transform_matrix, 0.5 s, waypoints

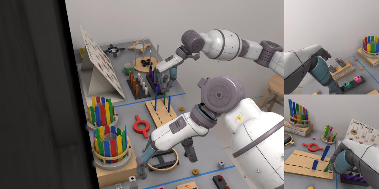R 650 -653 112, 8 16 -98, 98 -21 4, 0, tips 21 47 153, 25 66 156, 9 54 93. L 858 -54 331, 0 0 -100, -100 0 0, 119, tips 22 14 152, 30 -130 154, 6 -130 154. Base. Camera 1068 451 975, -21 -77 -61, -96 27 -1
right matrix: 0.200 0.976 0.080 0.650 0.964 -0.211 0.163 -0.653 0.176 0.044 -0.983 0.112; gripper: 0.000; thumb: 0.021 0.047 0.153; index: 0.025 0.066 0.156; middle: 0.009 0.054 0.093
left matrix: 0.001 -1.000 0.000 0.858 -1.000 -0.001 0.000 -0.054 0.000 0.000 -1.000 0.331; gripper: 0.119; thumb: 0.022 0.014 0.152; index: 0.030 -0.130 0.154; middle: 0.006 -0.130 0.154
base: 0.000 0.000 0.000

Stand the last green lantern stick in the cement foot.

right matrix: 0.202 0.976 0.079 0.673 0.963 -0.213 0.165 -0.654 0.178 0.043 -0.983 0.169; thumb: 0.022 0.056 0.150; index: 0.027 0.054 0.151; middle: 0.009 0.054 0.086
